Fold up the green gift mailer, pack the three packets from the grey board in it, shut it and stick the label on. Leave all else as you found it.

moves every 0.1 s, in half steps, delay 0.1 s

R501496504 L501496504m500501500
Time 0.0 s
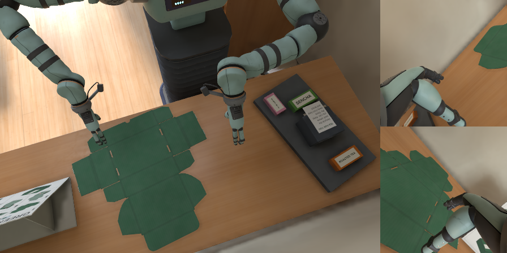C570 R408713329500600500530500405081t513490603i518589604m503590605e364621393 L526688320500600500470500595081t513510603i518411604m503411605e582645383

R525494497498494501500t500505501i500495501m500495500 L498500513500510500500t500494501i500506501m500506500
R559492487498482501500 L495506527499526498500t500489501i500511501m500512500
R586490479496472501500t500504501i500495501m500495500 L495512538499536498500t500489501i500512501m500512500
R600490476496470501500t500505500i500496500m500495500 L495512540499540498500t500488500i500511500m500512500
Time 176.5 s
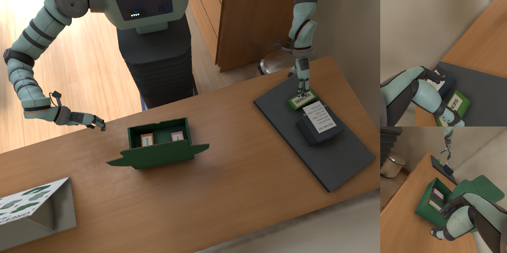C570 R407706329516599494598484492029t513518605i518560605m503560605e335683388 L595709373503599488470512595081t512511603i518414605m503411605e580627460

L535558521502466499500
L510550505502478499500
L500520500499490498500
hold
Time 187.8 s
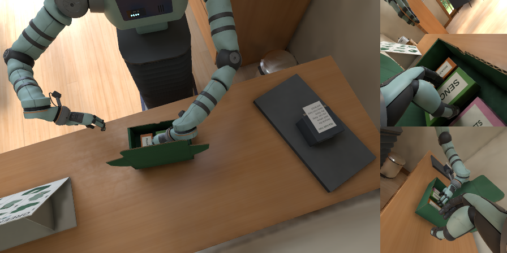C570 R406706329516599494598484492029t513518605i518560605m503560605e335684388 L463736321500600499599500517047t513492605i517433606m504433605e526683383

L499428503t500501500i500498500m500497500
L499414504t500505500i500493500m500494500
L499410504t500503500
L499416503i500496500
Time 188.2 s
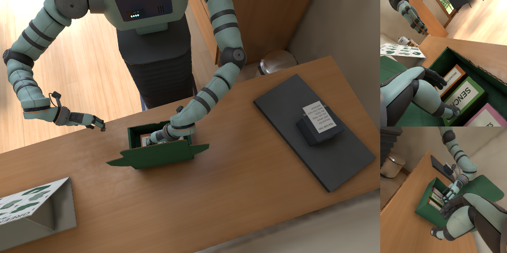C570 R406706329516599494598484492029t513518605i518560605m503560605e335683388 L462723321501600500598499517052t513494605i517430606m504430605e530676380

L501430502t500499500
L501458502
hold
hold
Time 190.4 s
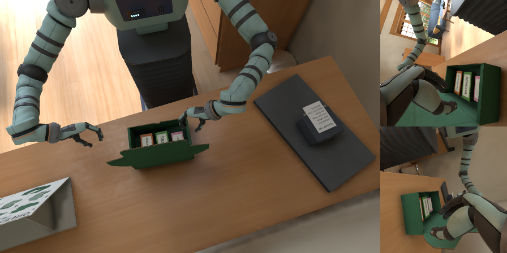C570 R410697312545584468577482561029t513518605i518560605m503560605e349687375 L494698325474587459592510463030t513482604i517440605m504440605e556676395

R508476459464454490500 L584470480464542513500t500496500i500503500m500501500
R513484459466456489500 L571478472466538512500t500502501i500498501m500498501
R518494462471462491500 L553492466470532511500
R529514468482478496500 L519512465481520505500m500499500
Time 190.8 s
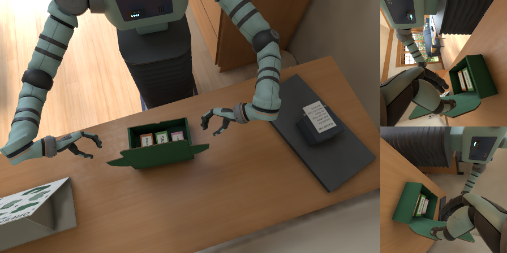C570 R413693303564570468550495587029t513518605i518560605m503560605e359681364 L510693320452571449576504435026t513480605i517442605m504441605e558676396

R537530478 L487528471t500501500
R526522488 L481520483
hold
L498498505500500500500
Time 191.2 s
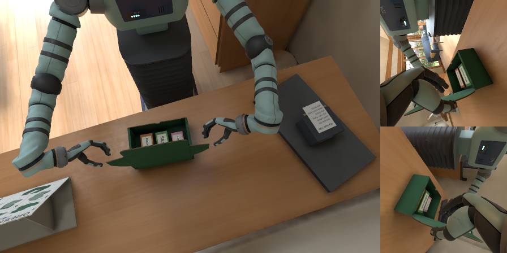C570 R419698298566568468544499590029t513518605i518560605m503560605e368680359 L510698314448568448572502431029t513481605i517441606m504440605e552676391

hold
L501498502
hold
R508506499t500507500i500496501m500494500 L494504496t500494500i500506500m500505500
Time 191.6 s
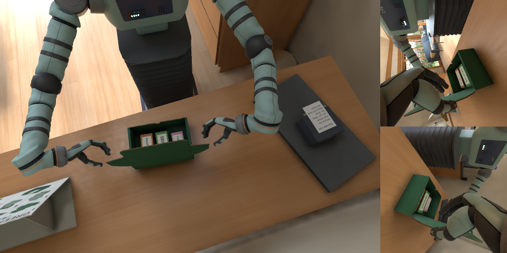C570 R419698298566568468544499590029t513518605i518560605m503560605e368680360 L510698314448568448572502431029t513481605i517440606m504440605e551676391

R521518492 L483518487
R530526489500498500500i500495500m500494500 L478526480500498500500t500494500i500507500m500505500
R530526489t500506500i500493500m500494500 L477526479t500495500i500507500m500505500
R521518492t500506500i500493500m500494500 L483518487t500495500i500507500m500505500
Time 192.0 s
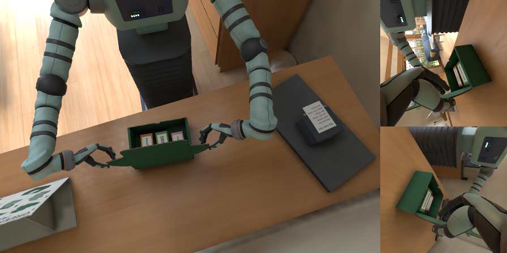C570 R424702296567568469544499590018t513525605i518556606m503554606e373680358 L506702310448568448572502431017t513476605i517447606m504445605e547676388

R510506498t500506500i500494500m500494500 L492506496t500495500i500507500m500505500
Rt500502499i500493499m500500499 Lt500495500i500507500m500505500
Rt500501499i500493499 Lt500498499i500504499m500501499
R501496504i500494500 Lt500490497i500506497m500503498
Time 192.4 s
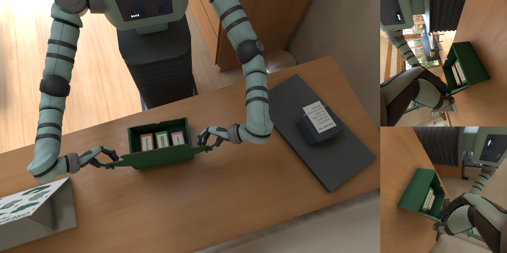C570 R426704295567568469544499590008t513528605i518548605m503551606e376680357 L504704309448568448572502431008t513472605i517454606m504449606e544676386

Ri500495500 Lt501482493i499511494m500506497
R499496509499508498500t501509498i500496498m501497500 L499496509498492501500t502478490i499513492m500508496
R501498519497522497500t502518494i499492495m501494498 L496496518496478501500t502480491m500509496
R502498529494534496500t503524490i499488493m501492497 L491496527494466502500i500514494m500509496e552542555
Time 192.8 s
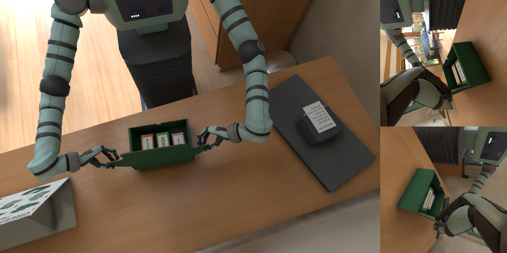C570 R426704295566567465548499588005t512530604i518543605m503551605e375682358 L504705309451567445575502434002t512467603i516456605m504450605e545678388

R505496537493544494500t503521491 L486496533492456503500i500513494
R510498539493552494500m500491496 L481498535491448503500t504482492
R516500539492556495500e485578576 L474498533489444504500
R523498539489560493500i494491495e502576576 L466498529488440502500t504481492i496509495
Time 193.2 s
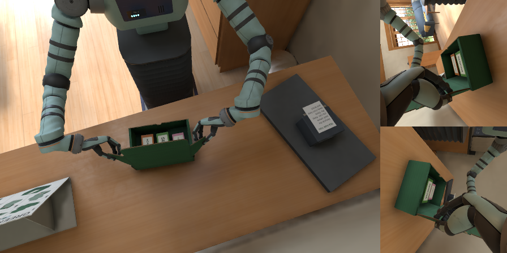C570 R427705302551563441575501566000t513533604i522541604m504550605e365698372 L501705315473563428593500465000t512468603i521459604m503451605e557688402

R530498536489560493500e518570572 L460498525488440502500e499540539
R537498531487560494500e539564565 L454498521485440501500e467560525
R541498525488560496500t506520491i500489495m500495498e563560556 L451498512485440501500e429578511
R542500523485554495500 L451500507483446500500t505481492i499512495m500503499
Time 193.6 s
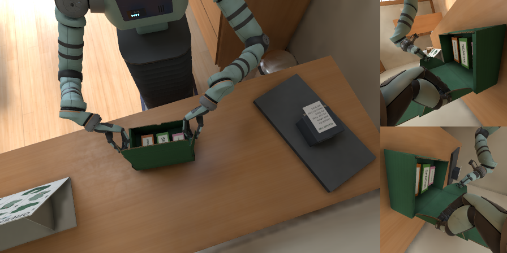C570 R432705308521556420597501526000t510533604i515542604m504546603e368713388 L494705319508556417600499509000t511467603i517458604m503455603e557697411

R540504522479546495500 L455504506478454497500
R530512523466528495500 L466510512466468495500
R513522529452508496500i496488494m500498499 L481520524452488490500
R500530534450492497500 L493530532450506486500i498514493
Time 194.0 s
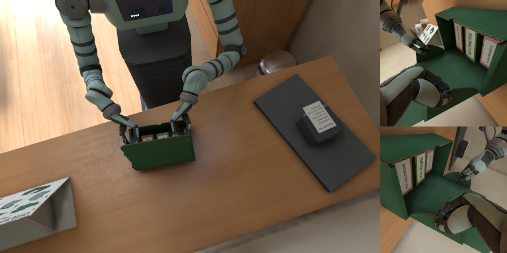C570 R438706312499537407600497498000t514533604i521542604m504545603e383724403 L486706321533538413593504537000t513467603i519457605m503455603e538714416

R490536531460482500500 L502534533461518487500
R486540526473480501500 L507538530477520489500
R486542520489482504500 L507540525491518493500
R489540517499486504500 L505536519498512494500
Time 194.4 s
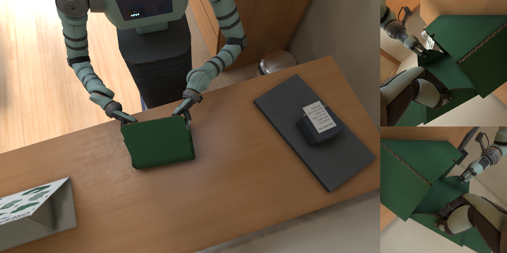C570 R436712319511512401599496510000t513533604i519543604m504545603e368724415 L486713328524513404597504525000t512467603i515457605m503455603e541719431

R491536512504490505500 L502532512503508497500
R496526506 L501522508504504499500t506481491m500501499
R499514503
Ri497486493m500499500
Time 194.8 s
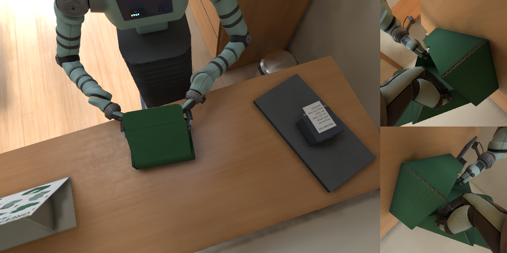C570 R435719321516513402599498516000t513534603i519544605m504546603e358719414 L487719330519513403598502520000t511467603i515457605m503455603e545718434

L500498500
hold
Rt502509497i499492497
R502500499t501500500i501500500m500499500 Lt505482492m501501501
R504500499t500499500i501501500m500501500
R501502497t500499500i501502500m500502500
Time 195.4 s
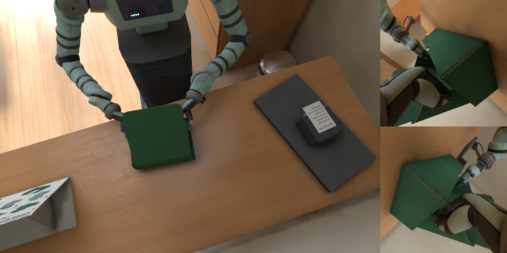C570 R435719321516513402599498516000t513532604i519545605m504546604e358719414 L487719330519513403598501520000t512466603i515456605m504455603e545718434

R497500499t501499500i500502500m500503500
Rt501498500i500503500m500503500
R496496512t500491500i500511500m500510501
R496494529t500485500i499516500m500514501
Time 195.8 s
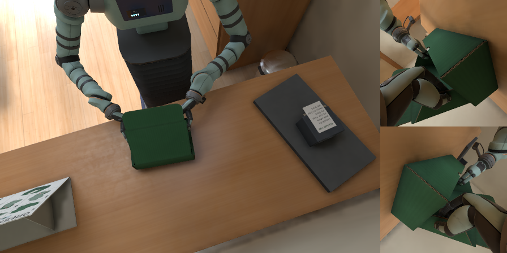C570 R435719321516514402599499516005t513531604i519547605m504549604e358719413 L487719330519514403598502519000t511466603i515456605m504455604e545718434

R493490550t500481500i499519500m500518501
R489488570t500480501i499520500m500519501e501508572
R474480567504506494500t500480501i499519500m500521501e497502578
R450470544513512483500t500482501i499519500m500521500e486492567
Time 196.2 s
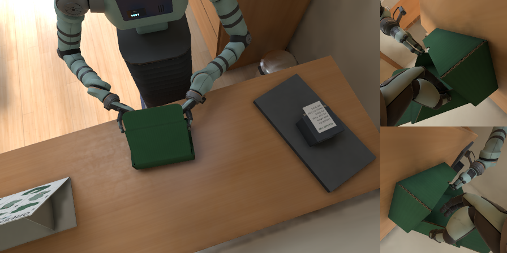C570 R432717333515514402599498515047t513510605i518570605m504570605e357720424 L487719330519513403598502519000t511466603i515456605m504455604e545718434

R436460511518516472500t500485500i500513500m500516500e492494541 Lt506482492i502515492m500502498
R437446478519520470500t500488498i500507499e509506512
R453432460521522469500t500493498i500505499e540522481
R477418455522522466500e572534459
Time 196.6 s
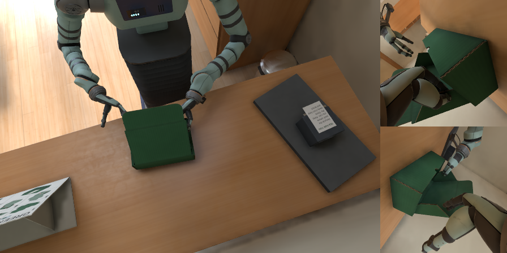C570 R419708333507526404597478501081t513492604i518585605m503589606e355720433 L487719330519513403598502520000t511466603i515456605m504455603e546718434

R499412458520522467500e594536438
R517410460520522467500
R529410462521520469500e582510399
R534412464521520469500e555490388
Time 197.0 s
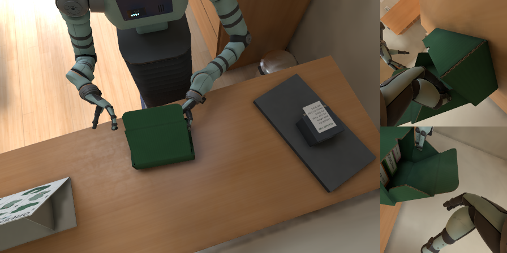C570 R420690323500541409588456480081t513489603i518587605m503589606e374726420 L487719330519513403598502520000t512466603i515456605m504455603e545718434

R544420469520522467500e552478392
R560432478522522466500e565474404
R577444489522522466500e575470419
R588456496522520466500e576468434
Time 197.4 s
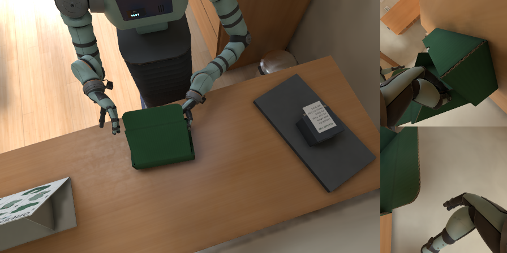C570 R431675317498556417570442459081t513489603i518588605m503589606e387722397 L487719330519513403598502520000t512466603i515456605m504455603e545718434

R591464499520520467500e573466443
R590468501521520469500e571462450
R589476506521518469500e567462463 Lt507482492m499501500
R590490514520520467500e561468475
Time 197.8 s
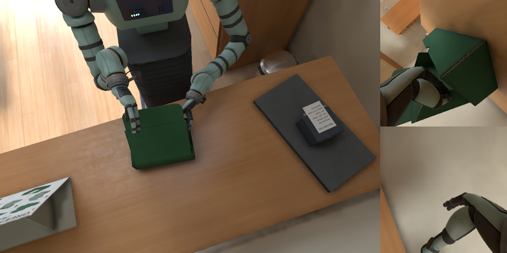C570 R452668317500569428548437439081t513489603i518588605m503589606e405714384 L487719330519513403598502520000t512466603i515456605m504455603e545718434

R584506520520520467500e550476486
R577520525521518469500e538482494
R560526529516514475500e522492501
R535528532509508484500e504502505
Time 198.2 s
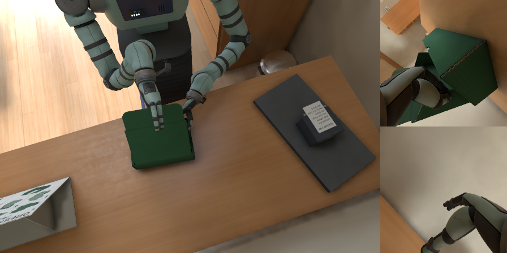C570 R470671322507579439523439424081t513489603i518588605m503589606e417708381 L487719330519513403598502520000t512466603i515456605m503455604e545718434

R512530534505504490500e488512507
R498530535e474514505
R492532531e467512502
R494534524e467512503
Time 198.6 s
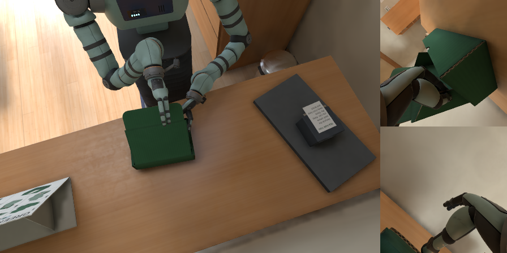C570 R473678330510580441517440422081t513491603i518588605m503589606e415710382 L487719330519514403598502520000t513466603i515456605m503455604e545718434

R495536517e473514508
R498538511t500497499e474514510 Lt503482492
R498538507t500496499e475512507
R496538501e474510505
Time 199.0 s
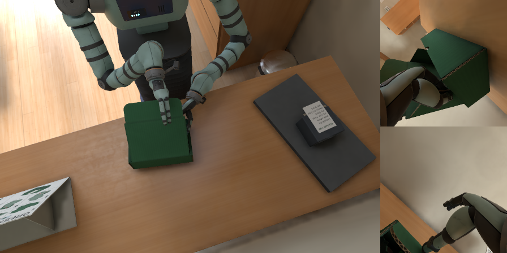C570 R473686333510580441517440422081t513493604i518588605m503589606e409713384 L487720330519514403598501519000t514466603i515456604m503454604e545718435

R499536496t500495498e474506505
R499536492t500495498e475504503 L498494501
R498534490e476502498
R500532487t499496498e477502496
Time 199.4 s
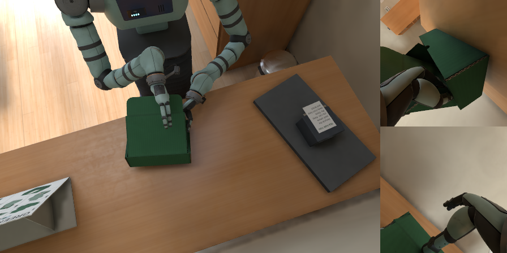C570 R473693332510581442517441421081t513490603i518588605m503589606e404715385 L487720330519514403598501519000t514466603i516456604m503454604e545718434

R500526487t498497499e482500496
R500518494t497498499e487500498 Lt502482492
R497508503505500502500e504502505
R496498512521500505500t499499499e529504515
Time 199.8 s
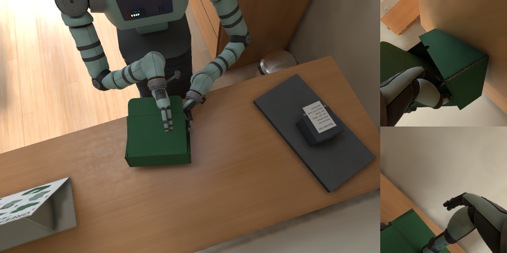C570 R473697331510581443517442420081t513488602i518588605m503589606e402715385 L487720330519514403598501519000t513466603i516456605m503454604e545718434

R494494519530500506500e545502518
R496496523534500505500e548498514
R497504520527500505500t502498500e535498508 Lt500489495i501511495m500499500
R497512516517500505500t504498500e512500504
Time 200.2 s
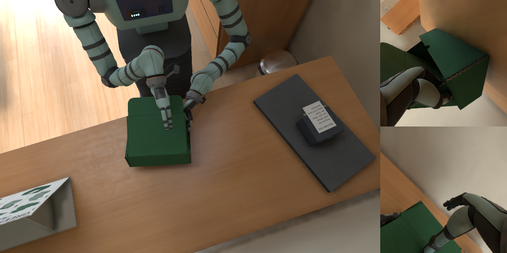C570 R472698335507593463519462409081t511488602i518588605m503589606e411716388 L487719330519514403598502519000t513466603i515456604m503454604e545718434

R495512510509500501500t503499500e498500501
Rt503498499 Lt500486495m500501500
Rt501499499 Lt500484493i500512494m501504498
Lt500486495i500511496m501503499
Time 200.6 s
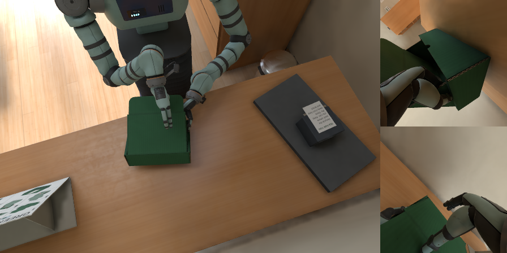C570 R472700337505595469520468407081t514489603i518588605m503589606e412716389 L487719330519514403598502519000t513467603i516456604m503453604e545718435

Lt500488495i501510496m501502499
R500492500 Li501511496
R500478500500500500500e505488483 Li500510495
R499464498498502501500t501499499e506480470 L499498498i500509496
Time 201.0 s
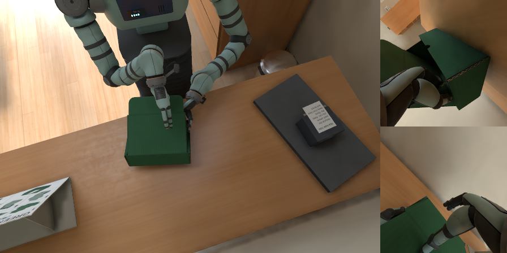C570 R472699337505595469520469407081t514489602i518588605m503589606e413715389 L487719330519514403598502520000t513467603i517456605m504454604e545718434

R500456494494502500500e505476466 L501498496500502500500i500510496
R498454490489504500500t502498499e501476468 L501500491500504500500i500509496
R498456488484508497500t502496498e498478471 L500502487502504499500
R500458487480508497500t501494498 L498504484502506499500
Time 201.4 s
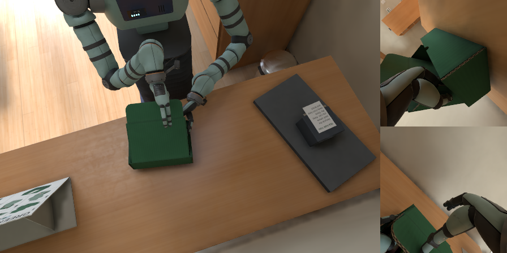C570 R472690334505593464517463409081t515488602i518588605m503589606e414711383 L487720328517514403598502518000t513467603i517457605m504454604e546717433

R500458487480508499500t500496498 L498504482502506499500t501487495
R498460484480508499500t498500501 L500504483502506499500t501486494i500510496m500502499
R500464477480508499500t497504503 L501508485502506499500t502484493i499511495m500503498
R500472470480508499500 L499506485500506500500t503482492i499512494
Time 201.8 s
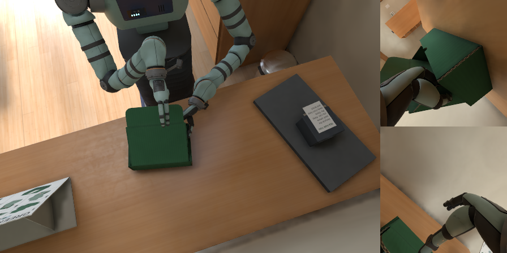C570 R472681330503586450511450414081t515485601i518588605m503589606e414706377 L487721324513515402599501513000t512467603i518457605m504455603e549713428

R498484467482508498500t498503502 L500506489
R497492474487506498500 L500502494t503481492i500514494m500503499
R498496488493502498500 L499500498502500499500i499513495
hold
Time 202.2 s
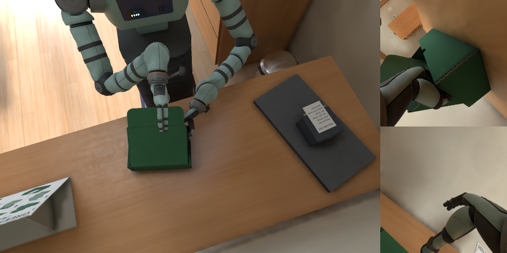C570 R472678324501580440506441420081t513489603i518588605m503589606e412703372 L487722322511515402599502511000t513467603i517457605m504455603e550712426

Li500514493
Li501515492m500504498
hold
hold
Li499512494
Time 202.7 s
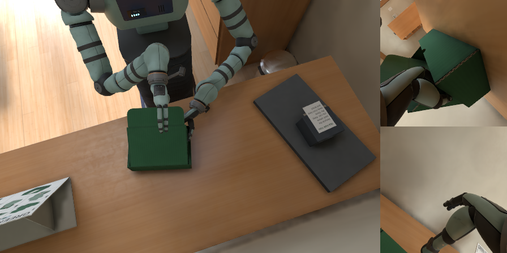C570 R472678324502580440506440420081t513489603i518588605m503589606e411702372 L487722322511516402599501511000t512467604i518457605m504455603e550711425

hold
Lt503481491i498511495
Li497510496
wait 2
R496496501 Li497512494
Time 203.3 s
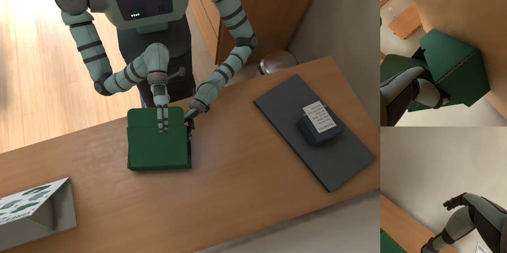C570 R473678324502580440506440420081t513489603i518588605m503589606e411702372 L488722322511516402599501511000t513466603i519456605m504455603e550711425

hold
hold
R499498503 Lt504482492i500514493
hold
hold
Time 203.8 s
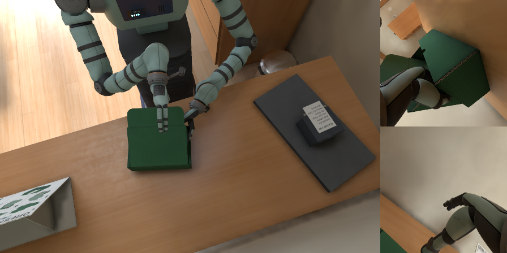C570 R472678324502580440506440420081t513489603i518588605m503589606e411703372 L488723322511516402599501511000t512466603i516457605m504455603e550711425

hold
hold
Li499513494
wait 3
L499496498500502500500t502490496i500507497m500502499
L500496494502504499500t501500500i501500500m500501500
L502496493502504499500t500501500i500499500m500499500
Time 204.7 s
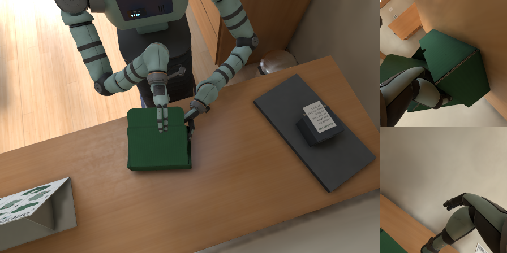C570 R472678324502580440506440420081t513489603i518588605m503589606e411703372 L488723322510517402599501510000t513467603i517456605m503455603e551711425

L502494493503504501500t500501500i500498500m500498500
L502496493503506501500t500501500i499498500m500497500
L502494493502506499500t500502500i500497500m500497500
L499496496t500504500i500496500m500496500
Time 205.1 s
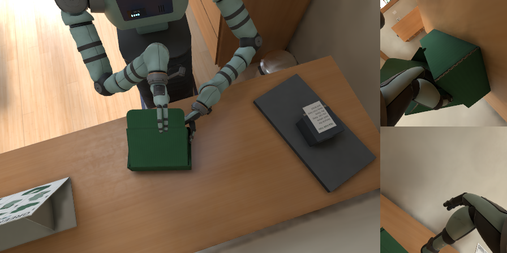C570 R472678324502580440506440420081t513489603i518588605m503589606e411703372 L488722320506518402600502506003t513469604i516454605m503453603e553707422

Li500496500m500498500
Lt500503500i500495500m500498501
L499496503t500502500i501496500m500498501
Lt500502501m500498502
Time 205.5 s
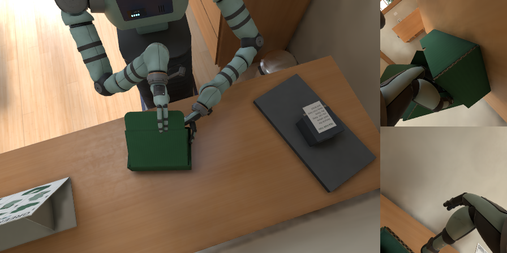C570 R472678324502580440506440420081t513489603i518588605m503589606e411703372 L488722320505519402600501505011t512473604i517449605m503450604e554706420

Lm500498501
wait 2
L494496502
hold
L496496501
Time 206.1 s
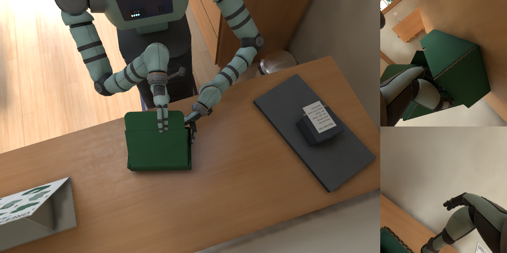C570 R472678324502580440506440420081t513489603i518588605m503589606e411703372 L488722320505519402600501505015t512474605i518447605m503447605e554706420

hold
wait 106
R497498503t500510502i500495501m500496500 L499498498t500494499i500504500m500504500
R498498505i500495501 L499498496500502500500t500494499
R498500505t500509501i500496500m500496500e496498495 L500498494t500494500i500504500m500504500
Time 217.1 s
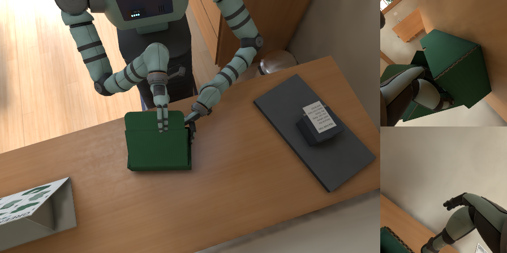C570 R472679324502580440506440420081t513491603i518587605m503588606e411703372 L488722319505519402600501505014t512473605i518447605m503448605e554706420

R497500510t500505500i500500499m500496500e495500498 L500496494500502500500i500504500m500504500
R491496533t500503500i500502499m500496500e503512514 Lt500502500i500504500m500504500
R483494559t500504500i500503499m500496500e511526530 Li500505500m500504500
R479494571t500505500i500508498m500495500e514530539 Li500505500m500505500
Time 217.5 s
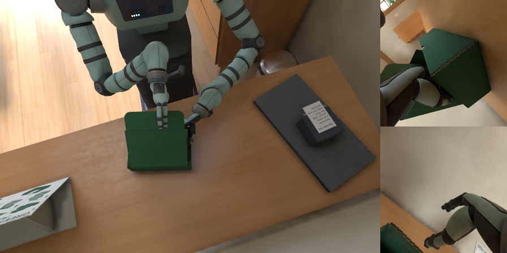C570 R472679327502580440506440420068t513500605i517579607m504583605e411704373 L488722318504519402600502504004t512469605i518453605m503453605e554705418

R477496572m500495500e513530542 Lt500499500i500503500m500501500
R472510563499504498500t500504500m500495500e498532541 Lt501488496i500506497m500502498
R465526551497506497500t500504500m500495500e478536538 Lt503478491i499512493m501505496
R459542534495508493500t500504500m500495500e453534530 Lt504472487i499516491m501508495
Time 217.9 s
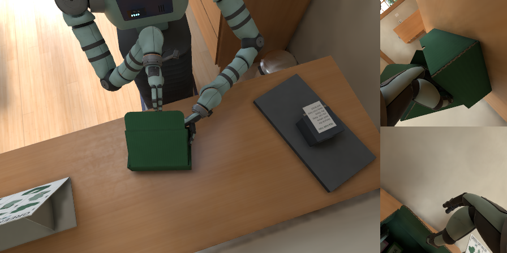C570 R467679342502580440505440420064t513505605i517586605m504577605e412711382 L488722318504519402600502504001t512469604i518457605m503455605e554705418

R456552520495512491500t500504500m500495500e437530525 Lt504475487
R455556512495512491500t500504500m500495500e432524523 Lt504475488m500508496
R457558510495512493500m500495500e430518524
R460560500495512493500t499503500m500495500e433512520
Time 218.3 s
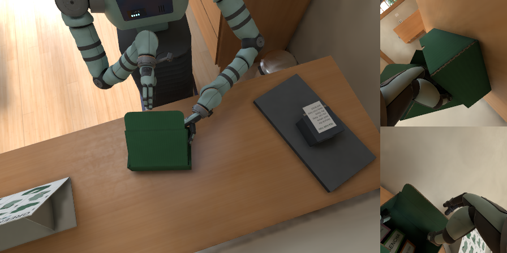C570 R458690346502577436496436423057t513509605i517587605m504572605e399718388 L488722318504519402600501504000t512466603i516457604m504456604e554705418

R464558490497510492500t499503500m500495500e437506515
R471558472503506497500t500503500i499499500m500495500 L500498500
R480558456508502499500t500503500i499498501m500495500 Lt504477488i500517491m500509495
R485556448511500500500m500494500
